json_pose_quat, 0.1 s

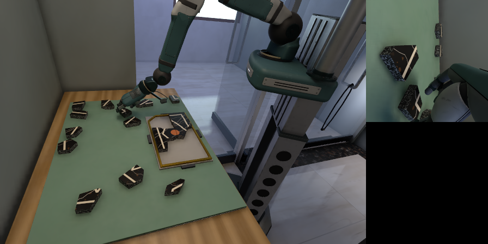R 647 175 46, 52 -33 -79, 53 85 0, 36, tips 15 12 125, 15 82 126, 6 43 74. Base. Camera 261 866 515, 13 -82 -56, -97 -23 11
{"arm": {"position": [0.647, 0.175, 0.046], "rotation": [0.314, 0.263, 0.908, -0.092], "gripper": 0.036, "thumb": [0.015, 0.012, 0.125], "index": [0.015, 0.082, 0.126], "middle": [0.006, 0.043, 0.074]}, "base": [0.000, 0.000, 0.000]}

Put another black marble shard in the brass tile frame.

{"arm": {"position": [0.647, 0.176, 0.037], "gripper": 0.027, "thumb": [0.015, 0.018, 0.125], "index": [0.015, 0.077, 0.126]}}
